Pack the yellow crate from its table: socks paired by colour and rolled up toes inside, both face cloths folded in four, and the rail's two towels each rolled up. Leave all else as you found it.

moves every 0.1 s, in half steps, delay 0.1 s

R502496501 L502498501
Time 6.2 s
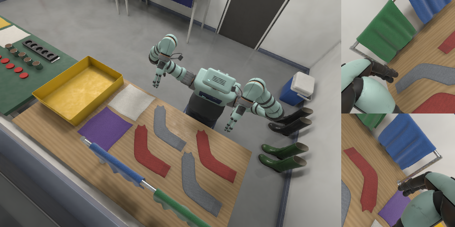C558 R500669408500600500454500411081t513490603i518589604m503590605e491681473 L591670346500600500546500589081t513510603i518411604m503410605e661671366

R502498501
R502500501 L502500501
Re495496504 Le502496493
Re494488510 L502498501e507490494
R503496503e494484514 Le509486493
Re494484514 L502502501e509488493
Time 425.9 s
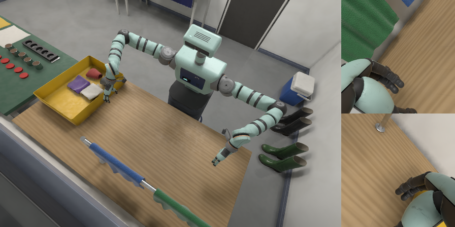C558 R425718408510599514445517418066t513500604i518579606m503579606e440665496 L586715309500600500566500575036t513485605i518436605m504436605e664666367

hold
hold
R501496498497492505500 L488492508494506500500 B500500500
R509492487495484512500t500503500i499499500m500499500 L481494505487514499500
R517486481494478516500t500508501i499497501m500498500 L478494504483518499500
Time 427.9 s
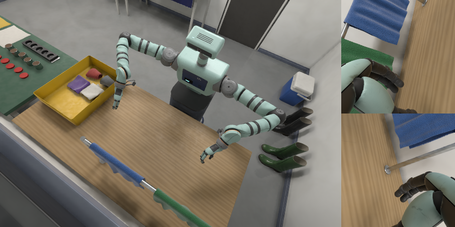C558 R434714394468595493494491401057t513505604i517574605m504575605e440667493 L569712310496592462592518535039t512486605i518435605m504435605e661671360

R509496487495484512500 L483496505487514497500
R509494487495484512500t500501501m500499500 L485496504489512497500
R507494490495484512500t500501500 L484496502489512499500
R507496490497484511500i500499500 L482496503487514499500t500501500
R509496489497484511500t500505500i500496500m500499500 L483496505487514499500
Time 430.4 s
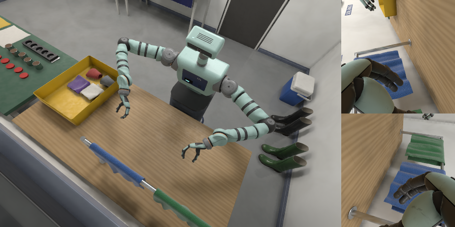C558 R442712374448561440571492430048t513509604i518570605m504570605e438672486 L543711310465560428592509462044t512489605i518432605m504432605e650682351

R507498490495484512500t500501500e498490486 L486498502487512499500
R507498490495484512500 L486498502489512499500
R507498488497486511500 L486498502489512499500i500499500
R505498488497486511500i500499500 L486496502487512497500
R507500488497486513500 L484498502486512496500
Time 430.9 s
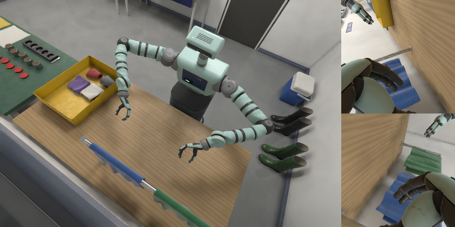C558 R444712369452553430581498442047t513510604i517569605m504569605e438669483 L538711309457552427587502450045t512489605i518432605m504432605e647682349

R512500482500490523500 L478500502481508491500
R514500475504496530500e497508468 L471502502475504484500
R513502473505498534500 L467502501470502483500
R513500471504498536500 L467502501470500481500
R513502471503500534500 L467502501470500481500
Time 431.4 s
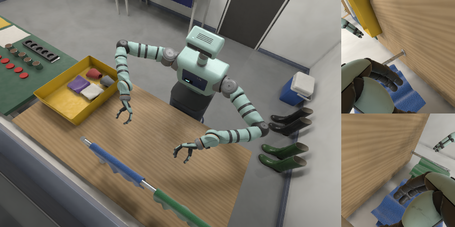C558 R446712364446543428584517448046t513510604i517569605m504569605e438671477 L532712309457542420583483447046t512489605i518431605m504432605e640685346

R513504473503500534500 L467502501470502481500
R513506473505500534500 L469504502470502481500
R511506472505500534500 L469506500470500483500
R511506472504498536500 L469508500470500483500
R513508471504498536500 L469508500470502481500
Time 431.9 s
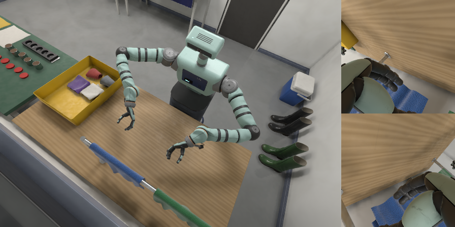C558 R449714354434524428572548450046t513510604i517569605m504569605e439676463 L522714308463524410576452456046t512489605i518431605m504432605e626689342

R513510473505500534500 L469510500472502481500
R511510474505500534500 L470510498472500481500
R511510472505498534500 L470510498470500481500
R511510472505498534500 L471512500470502481500
R511512472503498534500 L471514500470502481500
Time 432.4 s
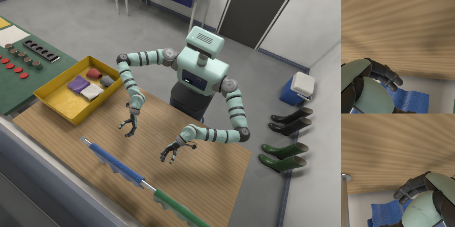C558 R451717347431507428555569453046t513510604i517569605m504569605e441679453 L514716307465507407566431470046t512489605i518431605m504432605e616692341

R509514473504498536500 L472514497470502483500
R509516473506500536500 L472514496470502483500e454508505
R511514472505500534500 L472514496470500481500
R509514473503498534500 L472514497470500481500
R507516473503498534500 L474518497472502481500
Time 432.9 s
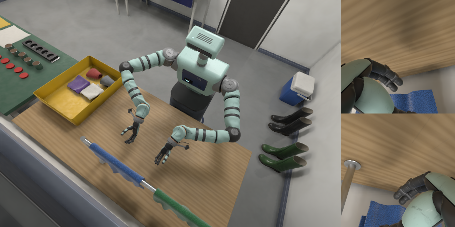C558 R453721338433485427527587458046t513510604i517569605m504569605e448685439 L505721305462484409550413494046t512489605i518431605m504432605e601695342

R507518473505500534500 L474518495472502481500
R508518471505500534500 L474516495470500481500
R506518471505498534500e532516458 L474516495470500483500
R506516476505498532500 L476516494473502485500
R506508486504500520500 L487508497485502490500
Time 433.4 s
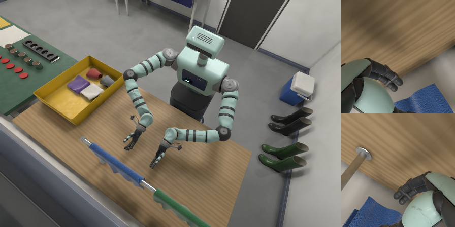C558 R455726329442467425498592462046t513510604i517569605m504569605e455689429 L497726303457467416534408519046t512489605i518431605m504432605e590699345

L499498502495500495500
R503496503500500500500
hold
L501498502
hold
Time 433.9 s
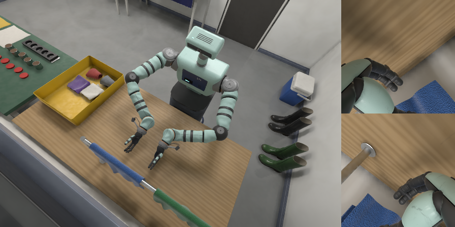C558 R456727328444465425492592463046t513510604i517569605m504569605e456690428 L495726303455465418530408523046t512489605i518431605m504432605e590700346

R503500495500498506500 L497502497495500497500
R506506484501498518500 L490510493485502492500
R507510479502500522500 L488514493482502488500
R504508484504500520500 L488512495485500490500
R504504491504498513500 L491506498488500493500
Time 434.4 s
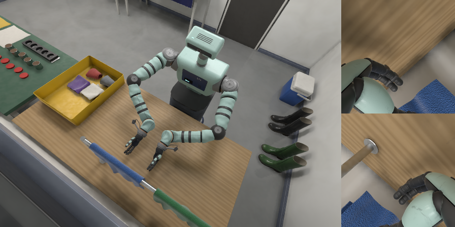C558 R457729324449459424481591464046t513510604i517569605m504569605e461693424 L493729301452460422525409532046t512489605i518431605m504432605e585702348

hold
hold
hold
hold
hold
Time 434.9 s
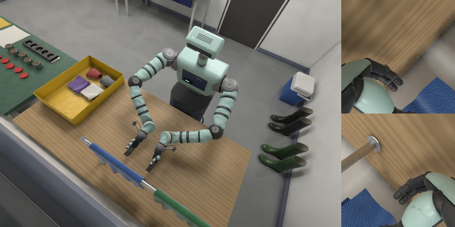C558 R457730323452458423478591465046t513510604i517569605m504569605e461693424 L492730301451458423523409535046t512489605i518431605m504432605e584702348

hold
L504496501
hold
L502498501
hold
hold
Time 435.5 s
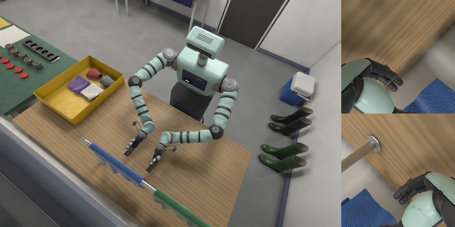C558 R457730323452458423478591465046t513510604i517569605m504569605e461693424 L492730301451458423523409535046t512489605i518431605m504432605e585702348

R496498493498500501500 L496496493
R489496482497500503500 L491494482498500501500
R485496475 L486494473496500501500
R483496469497502503500 L483496469497500503500
R483496469 L483494469497500503500
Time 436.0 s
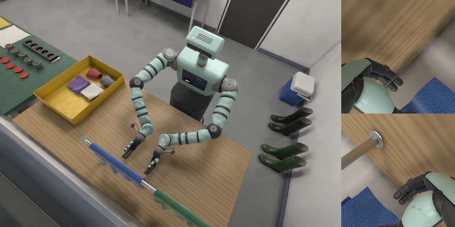C558 R454729317452455424476590462046t513510604i517569605m504569605e465695421 L489730295452456424524410537046t512489605i518431605m504432605e580702350

R483496469496500501500 L484490471
R484496471494500502500 L484488473496500501500
R485496475497500503500 L485490475496500501500
R486496479497500503500 L485492477497500503500
R488494480497500503500 L488490479497500503500
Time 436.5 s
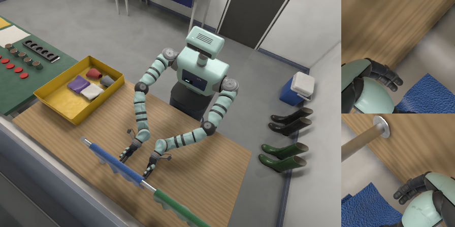C558 R449729309453451426474587459046t513510604i517569605m504569605e474698415 L484728286453452426526412540046t512489605i518431605m504432605e572702354

R489492482497500503500 L489488482497500503500
R489488484495500504500 L492486486495500504500
R493486490 L495486489
R496484493496500501500 L495486491496500501500
R497484497 L497486497
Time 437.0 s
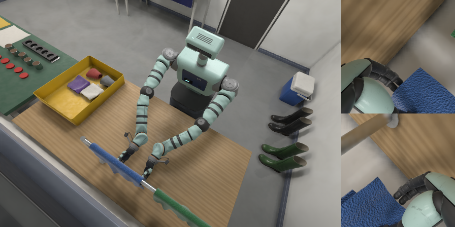C558 R446727303454448428472585456046t513510604i517569605m504569605e483702412 L481726281454448428528415544046t512489605i518431605m504432605e564703361

R498488501498500501500 L500488500499500502500
hold
hold
hold
Rt500502500i500499500m500499500 Lt501498500i500501500m500501500
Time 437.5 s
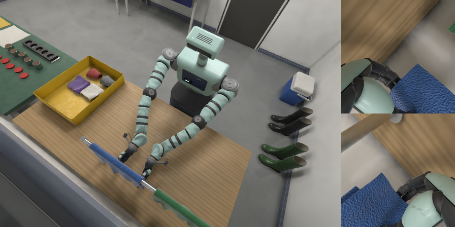C558 R445726303454447429472585455046t513510604i517569605m504569605e485703411 L480725280454447428529415544046t512489605i518431605m504432605e562704363

Rt500507500i500495500m500497500 Lt501493500i500504500m500502500
Rt500502500i500499500m500499500 Lt500498500i500501500m500501500
Rt500507499i500495499m500497499 Lt500493499i500505499m500503499
Rt500501500i500498500m500497500 Lt500499500i500502500m500502500
Rt500503500i500498500m500498500 Lt500497500i500502500
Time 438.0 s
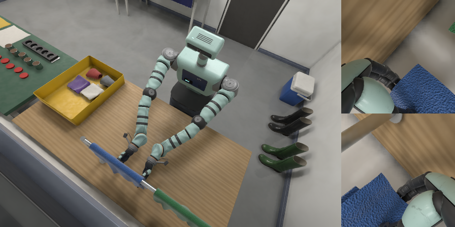C558 R445726303454447429472585455036t513516604i517564605m504566605e485703411 L480725281454447428529415544036t513483604i518436605m504435605e562704363

Rt500508499i500495500m500497500 Lt500492499i500505500m500503500
Rt500499500i501500500m500498500 Lt500501500i500501500m500501500
Rt500499500 Lt500501500
Rt500504500i500497500m500498500 Lt500498500i500502500m500502500
Rt501511498i499492499m500496499 Lt500501500i500501500
Rt501515497i499490498m500495499 Lt500498500i500502500m500501500
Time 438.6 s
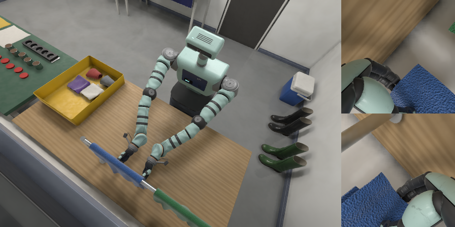C558 R445726303454447429472585455029t513520604i518561605m504563605e485703411 L480725281454447428529415544031t513481604i518439605m504437605e562704363

Rt501514497i500491498m500494499 Lt500494499i500504499m500503499
Rt500508498i500494499 Lt500501500i500501500m500501500
Rt500502500i500498500 Lt500496500i500503500m500502500
Rt499498501i500500501 Lt501491498i500506499m500504499
Rt499496502i500501501 Lt501485496i500509498m500505499
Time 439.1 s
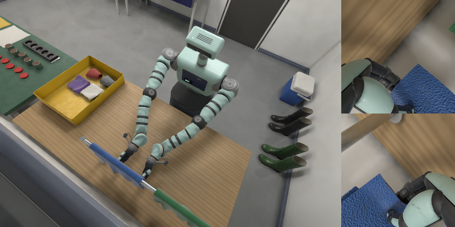C558 R445726303454447429472585455007t514534601i517551603m504556604e485703411 L480725281454447428529415544025t513478604i518442605m504440605e562704363

Rt499495502i500502501m500499501 Lt501489497m500505499
Lt500492498i500506499m500504500
Rt500495501i500502501m500500501 Lm500503500
Ri500503501 Lt500496499i500504499m500503499
R502494508t500502500i500499500m500499500 Lt500495498i499504499m500504499
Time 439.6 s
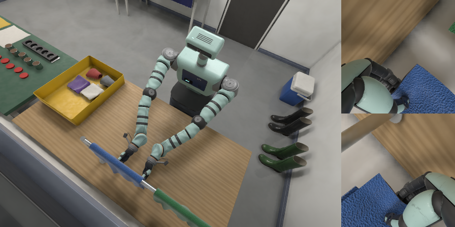C558 R445726303454447429472585455013t513528604i517553605m504555605e485703411 L480725281454447428529415544005t514465601i518451603m504446604e562704363

Rt500507498i500496498m500498499 Lt500496499m500503500
Rt501509498i500494498 Lt500497500i500503500
Rt501508498i500495499m500497499 Lt501495499i500504499m500501500
Rt501509497i500495499m500497499 Lt501493498i500506499m500503500
Rt501508497i500495499m500497499 Li500507498
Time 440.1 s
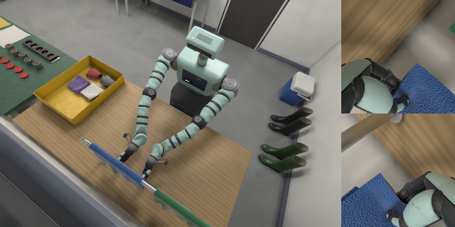C558 R445726303454447429472585455004t514535602i517549604m504553604e485702411 L480725281454447428529415544002t514465602i517451604m504449604e562704363

Rt501509497i500494498m500497499 Lt501492497m500503499
Lt501491497i500508498m500503499
Rm500498500
Rt501509497i499493498 Li499508497m500503499
Lt500490496i499508497m500503499
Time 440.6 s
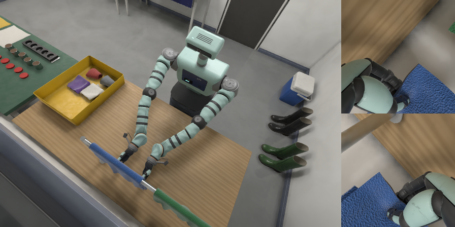C558 R445726303454447429472585455001t514536602i518549604m504550603e485702411 L480725281454447428529415544001t514465603i518452605m504451604e562704363

Rm500498500
Rt501510496i500492497 Lm500503499
Ri500491497
Rm500498499
hold
Li499509497
hold
Lt501489496
Lt501489496m500503499
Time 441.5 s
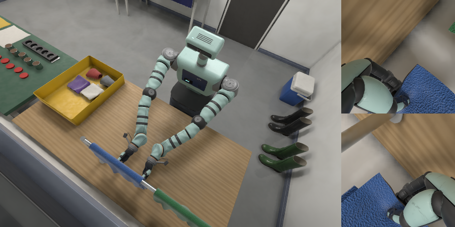C558 R445726303454447429472585455000t513536603i518549604m504548604e485702411 L480725281454447428529415544000t514465603i517452605m503452604e562704363

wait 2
R505490511 L508490508m500504499
R509484516502500499500 L513484515501500498500t501488495
R510476522 L518476520i500510496
R514470527504500499500 L519472524503500497500
R516466529505500496500 L520470526503500497500
